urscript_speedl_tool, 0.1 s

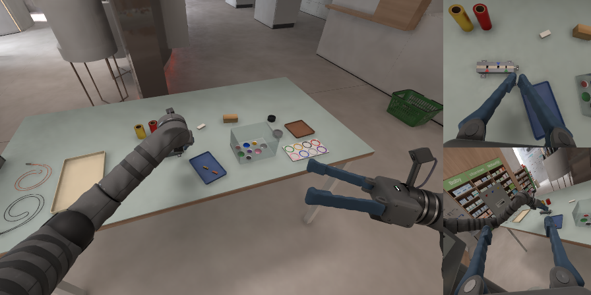R 192 346 256, -92 7 39, 38 38 84, 124. L -161 570 587, -9 81 58, 99 1 15, 5. Camera 1430, 0 70 71, 100 0 0

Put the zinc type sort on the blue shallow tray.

speedl(in_tool([0.000, 0.000, 0.000, 0.00, 0.00, 0.00]), a=5) # right
rq_move(0) # right
speedl(in_tool([-0.073, 0.112, 0.032, -0.10, 0.02, 0.14]), a=5) # left
rq_move(255) # left
